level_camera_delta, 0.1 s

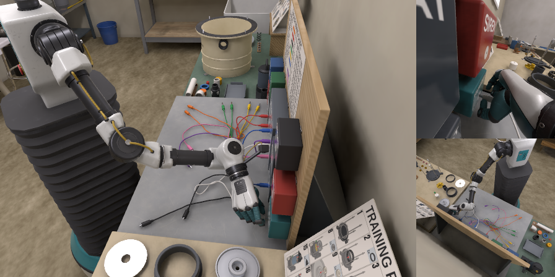R 126 733 498, 47 83 -30, -14 -26 -96, 14, tips 17 26 107, 17 68 108, 6 43 74, -10 40 66, -22 39 60. Base. Camera 1583, -3 64 77, 100 5 0

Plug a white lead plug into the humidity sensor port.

R485499501500500500499t500500500i500500500m500500499r500500500l501500500 B500500500
